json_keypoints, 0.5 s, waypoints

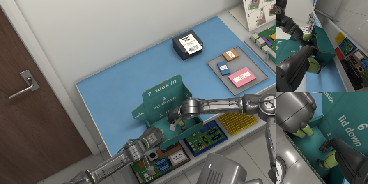R 483 30 873, -17 -13 -98, 80 56 -21, 32, tips 14 24 124, 24 72 126, 6 70 125, -10 40 66, -22 39 59. L 451 155 884, 49 7 -87, -30 95 -9, 3, tips 15 -46 120, 23 -64 124, 6 -65 123, -9 -43 54, -22 -42 51. Base. Camera -195 181 2231, 56 -1 -83, -20 -97 -13
{"right": {"points": [503.0, 45.4, 990.3, 462.1, 15.4, 878.4, 504.2, 44.4, 867.5], "thumb": [14.5, 23.9, 124.4], "index": [23.9, 72.1, 125.7], "middle": [6.4, 70.2, 125.3], "ring": [-9.8, 40.2, 65.7], "little": [-21.7, 38.7, 59.4]}, "left": {"points": [391.4, 146.8, 987.6, 447.3, 166.3, 882.6, 454.3, 144.2, 884.8], "thumb": [15.3, -46.4, 120.1], "index": [23.1, -63.9, 123.9], "middle": [6.2, -65.5, 123.4], "ring": [-9.3, -42.9, 53.6], "little": [-21.6, -41.7, 50.7]}, "base": [0.0, 0.0, 0.000]}

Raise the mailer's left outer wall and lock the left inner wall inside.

{"right": {"points": [527.5, 35.9, 1003.3, 485.4, 4.7, 892.2, 527.4, 33.9, 880.5], "thumb": [14.6, 23.8, 124.4], "index": [23.6, 71.4, 125.7], "middle": [6.4, 69.6, 125.5], "ring": [-9.8, 40.1, 65.5], "little": [-21.0, 38.8, 58.9]}, "left": {"points": [416.5, 136.1, 988.5, 472.7, 154.6, 883.6, 478.7, 135.5, 885.4], "thumb": [16.9, -57.7, 114.7], "index": [22.2, -59.1, 122.1], "middle": [5.6, -58.7, 121.0], "ring": [-10.3, -43.2, 56.1], "little": [-21.1, -41.8, 50.9]}, "base": [0.0, -0.1, -0.001]}
